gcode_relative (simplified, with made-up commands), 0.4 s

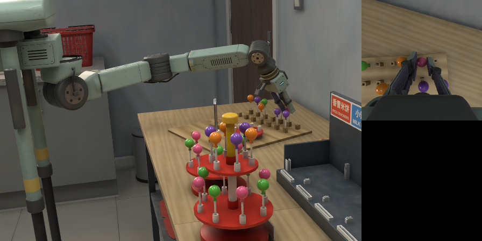R 995 62 84, 48 14 -86, 28 -96 0, 23. Base. Camera 358 -1520 544, 14 95 -28, 98 -17 -6

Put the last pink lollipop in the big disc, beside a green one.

G91 G1 X0.0 Y0.0 Z11.0 A0.0 B0.0 C0.0 S17.5
